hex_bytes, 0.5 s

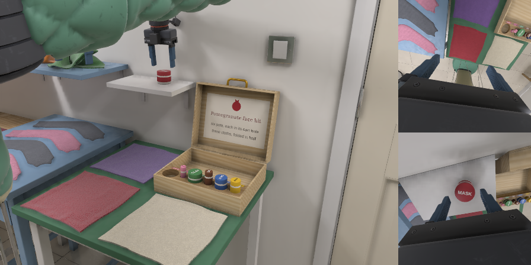R -130 212 1235, 5 99 9, 89 0 -46, 70. L -357 153 965, 0 100 0, 89 0 -46, 110. Base. Camera 1337, 0 37 93, 100 -1 0

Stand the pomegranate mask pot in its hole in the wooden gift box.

7E48028F08008008005CE7FD8017FF800800800000800800800
